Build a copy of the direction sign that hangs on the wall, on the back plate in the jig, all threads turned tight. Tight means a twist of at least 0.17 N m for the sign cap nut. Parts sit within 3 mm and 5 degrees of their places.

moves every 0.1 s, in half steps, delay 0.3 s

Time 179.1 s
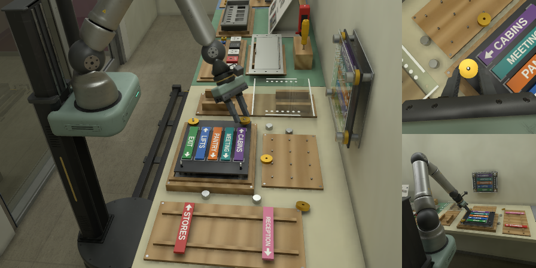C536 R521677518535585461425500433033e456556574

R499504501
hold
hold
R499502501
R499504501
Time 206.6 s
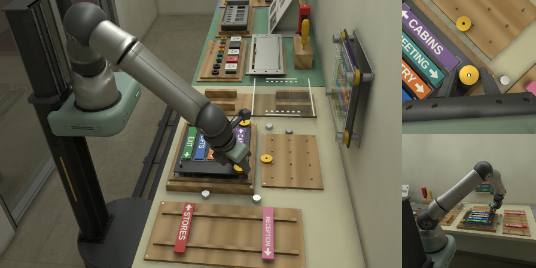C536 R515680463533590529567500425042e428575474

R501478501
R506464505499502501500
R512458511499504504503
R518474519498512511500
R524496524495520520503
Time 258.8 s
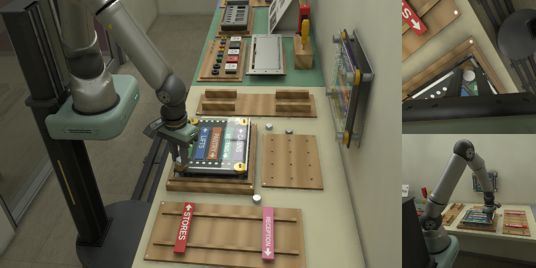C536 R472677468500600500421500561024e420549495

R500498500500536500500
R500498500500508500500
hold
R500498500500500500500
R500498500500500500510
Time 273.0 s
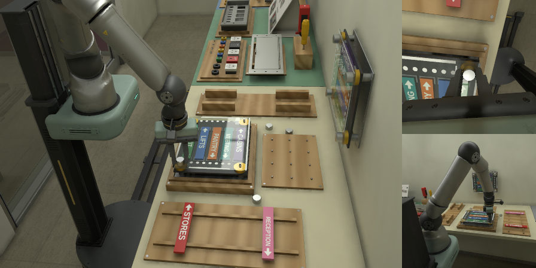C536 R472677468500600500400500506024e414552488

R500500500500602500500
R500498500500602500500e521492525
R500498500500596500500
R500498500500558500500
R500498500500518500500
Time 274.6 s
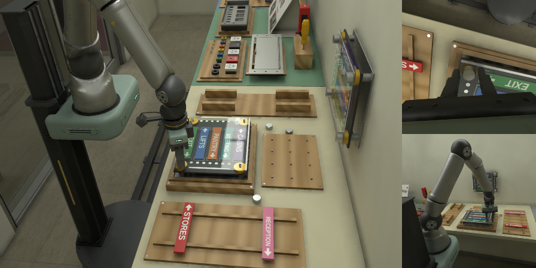C536 R473677468500600500477500597034e424548499

R500500500500398500500
R499500499500398500500
R500500500500396500500e472514469
R501502501500396500500
R500500500500398500500
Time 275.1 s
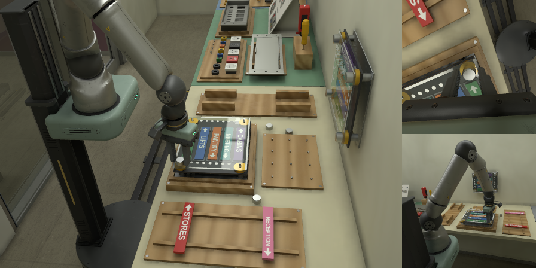C536 R472677468500600500407500537034e417550492

R500500500500398500500e470520467
R500500500500398500500
R500502500500398500500e470524467
R500500500500398500500
R499500499500398500500e470528467
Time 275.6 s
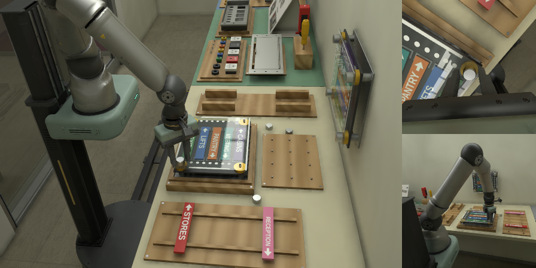C536 R473677468500600500419500442034e410554484

R500500500500398500500
R500500500500398500500e472532469
R500500500500398500500
R500502500500398500500e476534470
R501502501499398499500
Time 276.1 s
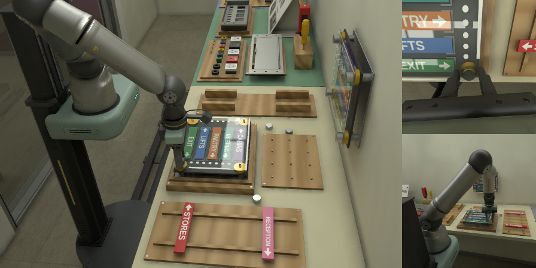C536 R472677468500600500504500400034e402562475

R500500500499396499500e476536473
R500500500500396500500
R500500500500398500500e482538475
R500500500500398500500
R500500500500398500500e483536480
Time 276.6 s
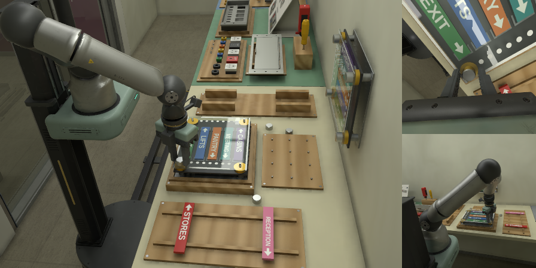C536 R472677468500600500586500449034e395571467

R500502500500398500500
R500502500499396499500e486536482
R500500500499396499500
R500500500500422500500e492526488
R500500500500464500500
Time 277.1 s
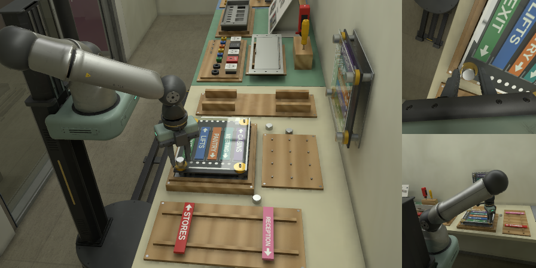C536 R472677468500600500589500545034e390581461

hold
hold
R500500500500500500466
hold
hold
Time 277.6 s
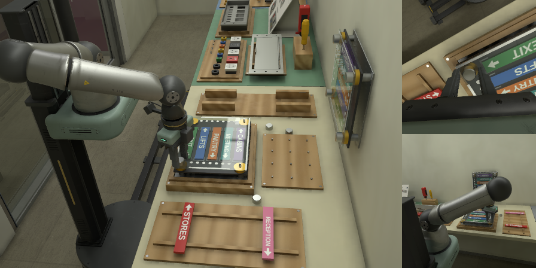C536 R472677468501600500551500586034e388587458

hold
R500500500500524500500
R500500500500568500500e508480510
R500500500500596500500
R500500500501602501500e515468516
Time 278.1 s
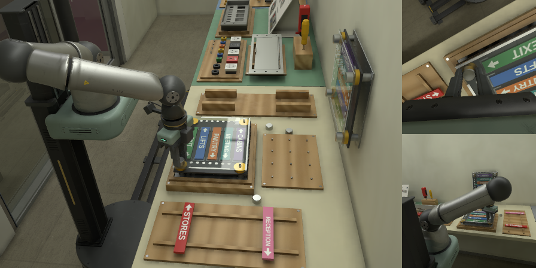C536 R472677468501600500551500586024e388587458

R500500500501602501500
R500500500500602500500e515466519
R500500500500602500500
R501500501500602500500e519464523
R501500501500604500500
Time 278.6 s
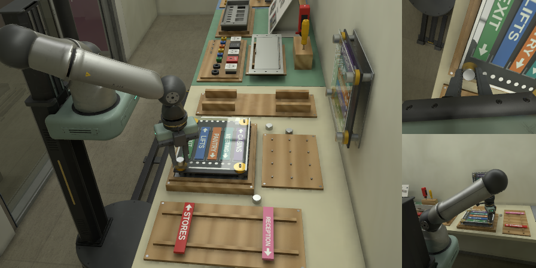C536 R472677468500600500598500519024e391579462

R501500501500604500500e521466525
R501500501500602500500
R501500501500602500500
R501500501500602500500e525468529
R501500501500604500500
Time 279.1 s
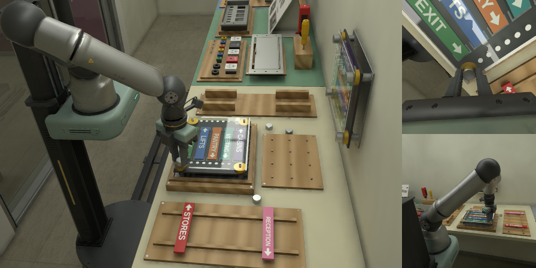C536 R472677468500600500569500428024e396569468

R501500501500604500500
R500500500501602499500e525474529
R500498500501602499500
R499498501501604501500e527478530
R499498501501606501500
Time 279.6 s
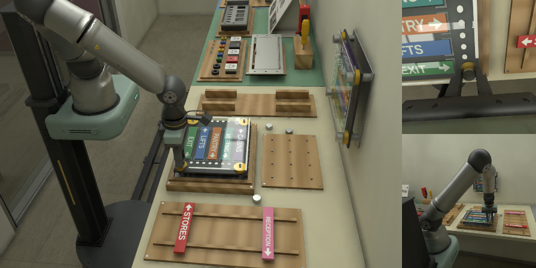C536 R472677468500600500477500403024e404559477

R501498501500606500500e528480531
R500498500500606500500
R500500500500604500500
R500500500500604500500e527484527
R500498500500604500500
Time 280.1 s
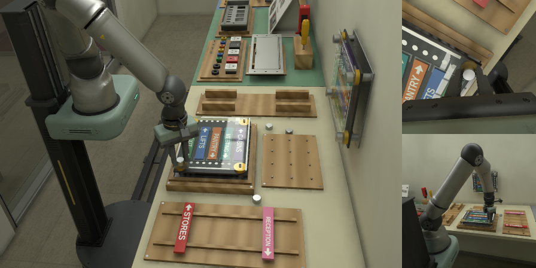C536 R472677468500600500406500466025e412553485

R500498500500606500500e524488527
R500500500500606500500
R500500500500604500500
R500500500500604500500e521492525
R500500500500580500500
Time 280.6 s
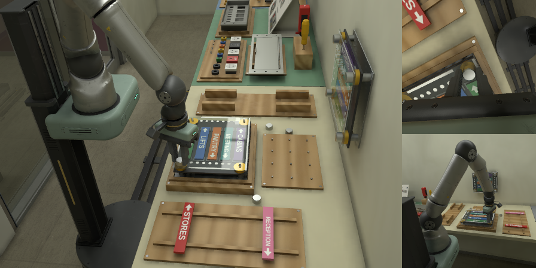C536 R472677468500600500420500561025e419549493

R499498499500538500500
R500500500499510501500
hold
hold
R500500500500500500510
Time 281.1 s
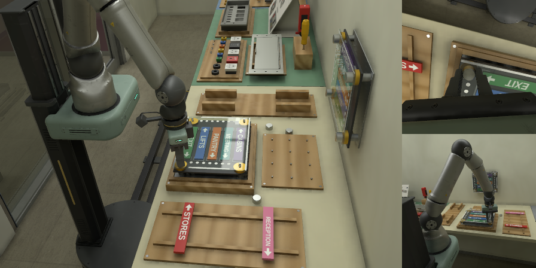C536 R472677468500600500484500599024e424548498

R500500500500500500509
hold
hold
R500500500500478500500
R500500500500440500500
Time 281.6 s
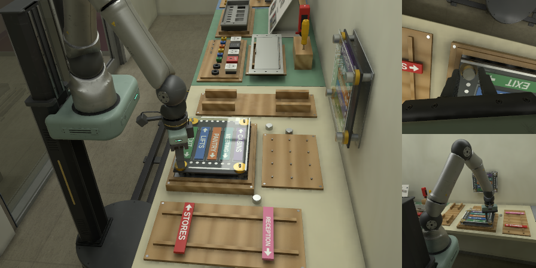C536 R472677468500600500484500599034e424548499

R500500500500414500500e478506477
R500500500500408500500
R499500499501406499500
R500500500501406499500e475510474
R500494500500430500500
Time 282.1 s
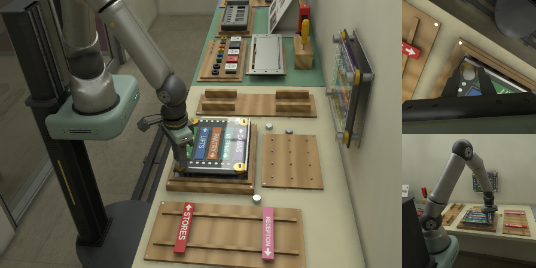C536 R472677469500600500447500585033e422548496

R500484500500468500500
R507472498500492500500
R518462492500498500500
R539470481500498500503e505506491
R567494469500494500500e528532463
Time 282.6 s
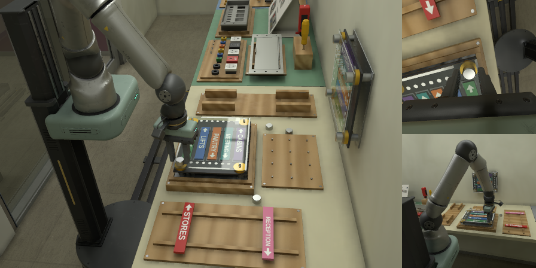C536 R472675468500600500405500532033e416549492

R583514459500492500500e547548451
R589520456500492500500e556554454
R587518458500492500500e556558459
R587520458500490500500e558560463
R587520458499492499503e558562469
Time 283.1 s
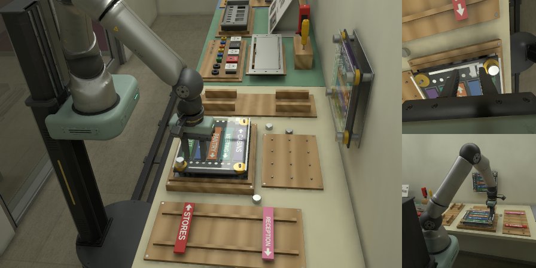C536 R486671462500600500404500528036e421554487

R587518458499492499500e560566473
R582518461499492499500e557566479
R572516466499494499500e550560486
R553510475499494499500
R535506483
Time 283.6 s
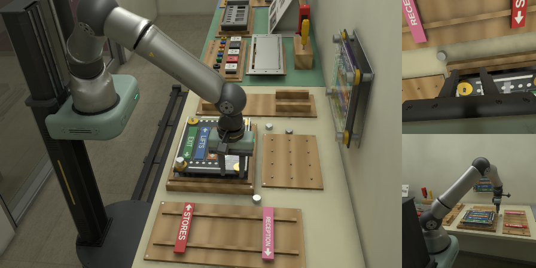C536 R511676450500600501402500519039e437572477

R518504489
hold
hold
R500498500
hold
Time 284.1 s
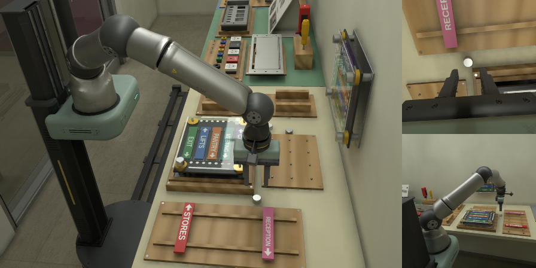C536 R523679444500600500401500515039e447583475

R500504500
R500514500
R500530500
R500546500499498501500
R501550499
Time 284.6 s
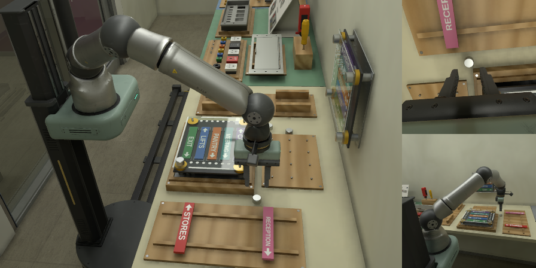C536 R524679443501600500401501515039e447583475

R503542500
R501534501
R500526500
R500518500
Re497510492
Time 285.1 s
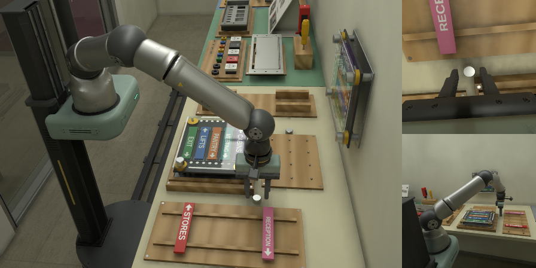C536 R524691443500600500401500514039e450589473

hold
hold
R501500501501500499493
R500500500
hold
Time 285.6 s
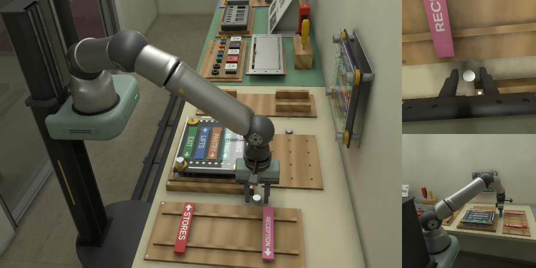C536 R524694443500600499401500515039e450592472

hold
R500500500500500500468
hold
hold
hold
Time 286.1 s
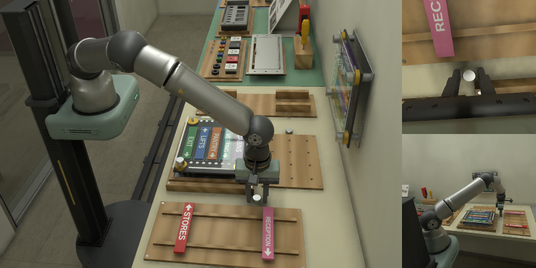C536 R524694443500600500401500515024e450592472

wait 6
R500490500
R500476500
R500454500
R497438506
R482432529
R466438553
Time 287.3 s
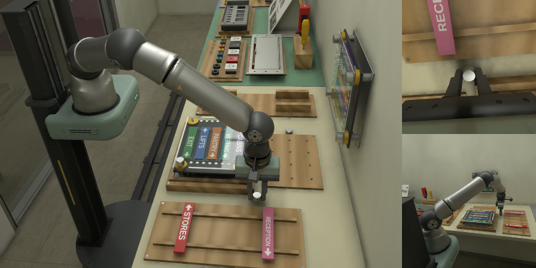C536 R524690443501600500401501515024e449590472

R460452558
R464468554
R475480539
R484488526e487484505
hold
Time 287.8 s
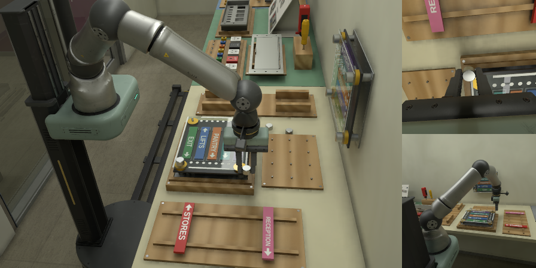C536 R517675454501600500401501515024e442574478

hold
R500500500
hold
R499500501
R500504508
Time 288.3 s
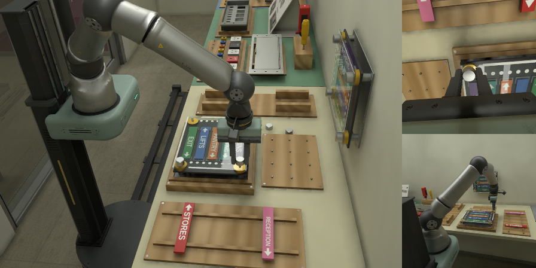C536 R514672459500600500401500515024e439569481

R502508515
R502512515
R501514511
R500514506
R500514503499506501500
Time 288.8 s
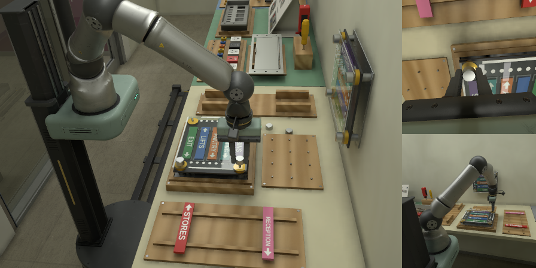C536 R514674461500600500401500515024e439568481

R500508500499538501500
R500502500500572500500
R499502501500588500500e514490521
R499502501500590500500
R499502501500590500500
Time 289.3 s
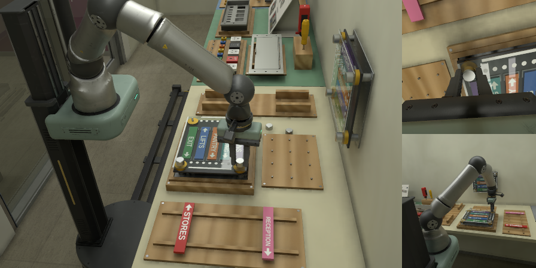C536 R514676462500600500406500535024e441568483

R499502501500584500500
R499502501500552500500
hold
hold
R499502501500500500510
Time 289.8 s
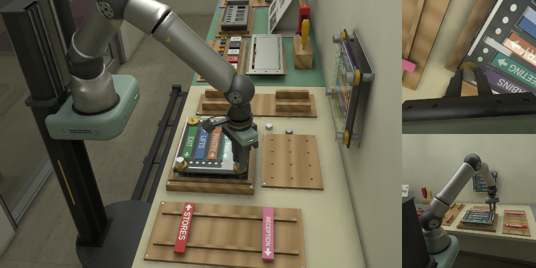C536 R514676462500600500461500592024e446565489

R499502501500500500509
R500500500500492500500
R501500499500456500500e488506481
R499500499500418500500
R499500499500402500500
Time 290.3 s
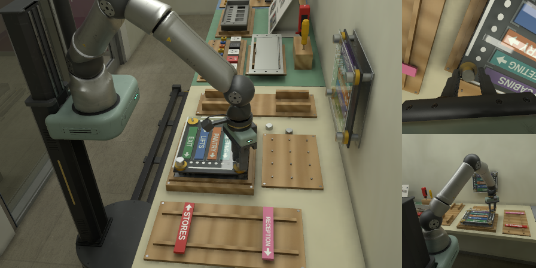C536 R514677462500600500463500593033e446565490

R501500501500398500500e479516470
R500500500500400500500
R499500499501400501500
R501500501501400501500e483518471
R501502499500400500500
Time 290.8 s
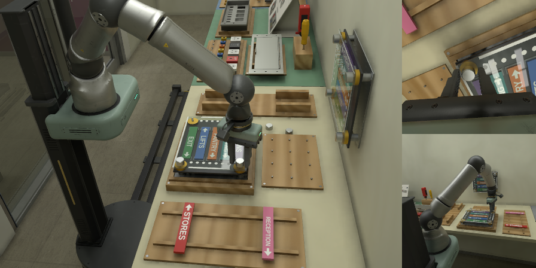C536 R514677462500600500407500537033e442568484

R499500499500400500500e480520471
R500500503500400500500
R500500500500400500500
R500500500500400500500e485526472
R500500500501400501500
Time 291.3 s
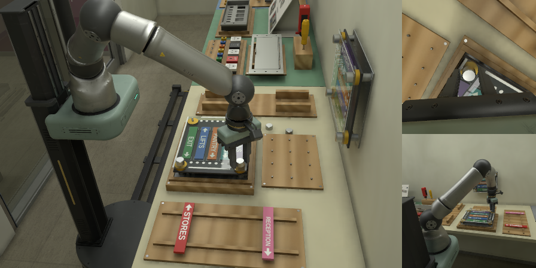C536 R514677462500600500417500444033e437573476

R500502500501400501500
R500502500500400500500e486526477
R500500500500400500500
R500500497500400500500
R501500501500400500500e488526481
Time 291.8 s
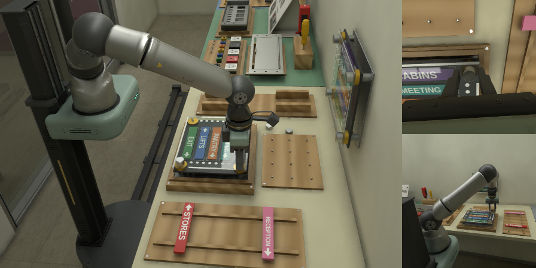C536 R514677462500600500490500400033e433579469

R500500500500400500500
R500500500500400500500e489528482
R501500501500400500500
R500502500500400500500
R500500500500400500500e491528483
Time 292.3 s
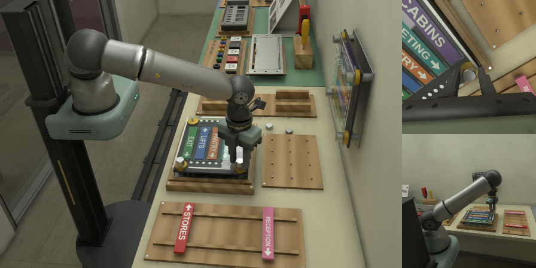C536 R514677462500600500582500443033e430586464

R500500500500400500500
R500502500500400500500
R500500500500400500500e494524489
R500500500500400500500
R500500500500408500500e495522490
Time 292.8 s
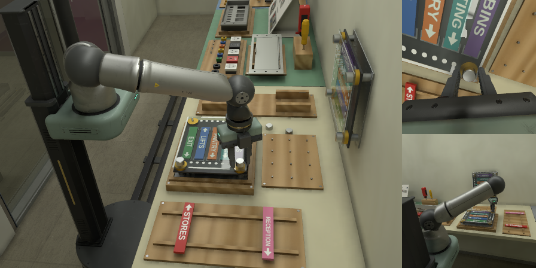C536 R514677462500600500593500536033e427594459

R500500500500444500500
R499500499500480500500
R500500500
R501500501500502500467
hold
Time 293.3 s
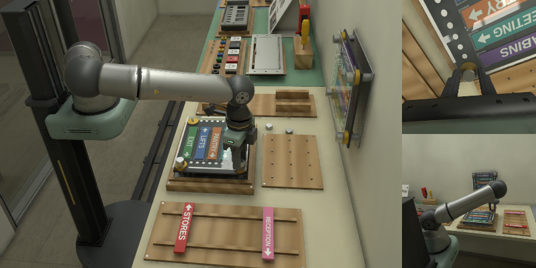C536 R514677462500600500545500589033e426599457

hold
hold
R500500500500508500500
R500500500500546500500
R500500500500586500500e505484507
R500500500500602500500
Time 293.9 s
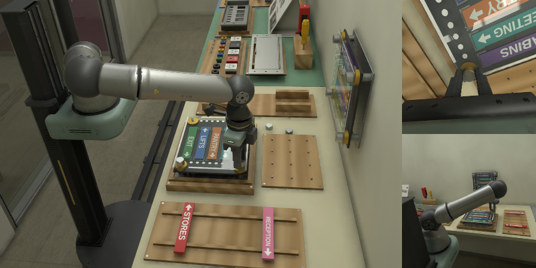C536 R514677462500600500545500589024e426599457

R500500500500606500500e506476511
R500500500500608500500
R500500500500606500500e506474514
R500500500500606500500
R500500500500608500500e506476514
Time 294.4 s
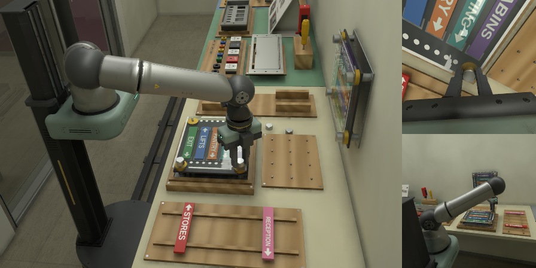C536 R514677462500600500594500534024e427594459

R500500500500608500500
R500500500500606500500
R500500500500606500500e508474518
R497500500500606500500
R497500500499608501500e511472521
